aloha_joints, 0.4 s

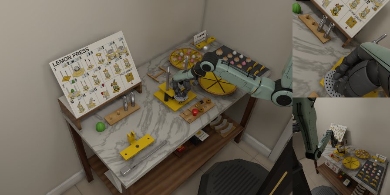R joints -27 -8 116 -7 -76 14, 464 187 141, -7 -1 -100, 97 22 -7, 2, tips 20 44 148, 31 65 150, 8 65 150, -13 50 70. Torso joints 784. Base. Camera -173 969 1116, 54 -46 -71, -66 -75 -1
[-0.464, -0.137, 2.017, -0.127, -1.320, 0.241, 0.02, 0.020, 0.044, 0.148, 0.031, 0.065, 0.150, 0.008, 0.065, 0.150, -0.013, 0.050, 0.070, 0.784, 0.000, 0.000, 0.000]

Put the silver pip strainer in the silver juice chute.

[-0.246, -0.099, 1.942, -0.020, -1.157, 0.031, 0.00, 0.021, 0.049, 0.147, 0.030, 0.063, 0.149, 0.008, 0.063, 0.149, -0.013, 0.050, 0.071, 0.784, 0.000, 0.000, 0.000]
